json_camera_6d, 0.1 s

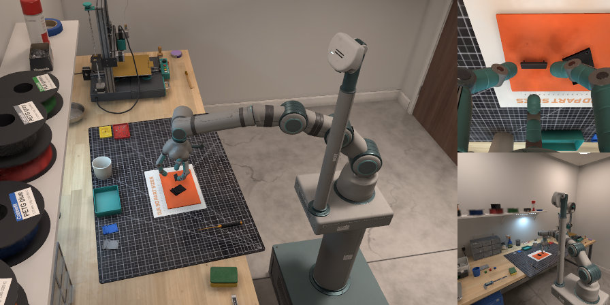R -236 85 1957, -19 78 60, -24 56 -79, 54, tips 0 -37 179, 32 18 179, -32 19 179. Camera 1379, 4 -76 -64
{"arm": {"position": [-0.236, 0.085, 1.957], "rotation": [0.952, 0.295, -0.079, -0.239, 0.558, -0.795], "gripper": 0.054, "thumb": [0.000, -0.037, 0.179], "index": [0.032, 0.018, 0.179], "middle": [-0.032, 0.019, 0.179]}}

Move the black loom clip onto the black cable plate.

{"arm": {"position": [-0.237, 0.092, 1.962], "rotation": [0.951, 0.297, -0.080, -0.241, 0.557, -0.795], "gripper": 0.054, "thumb": [0.000, -0.037, 0.179], "index": [0.032, 0.019, 0.179], "middle": [-0.032, 0.018, 0.179]}}
